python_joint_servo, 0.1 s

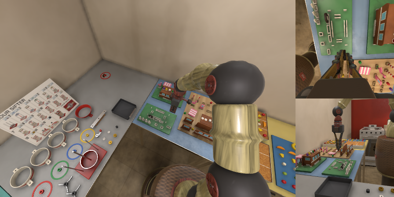R joints -12 15 31 98 0 36 -63, 550 115 141, 0 0 -100, 97 -25 0, 8. Torso joints 273. Base. Camera 50 208 935, 57 12 -81, 21 -98 0
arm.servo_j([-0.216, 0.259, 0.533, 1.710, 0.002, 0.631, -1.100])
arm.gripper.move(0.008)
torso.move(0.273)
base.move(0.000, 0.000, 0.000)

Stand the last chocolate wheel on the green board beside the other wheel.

arm.servo_j([-0.320, 0.254, 0.542, 1.722, 0.018, 0.616, -1.009])
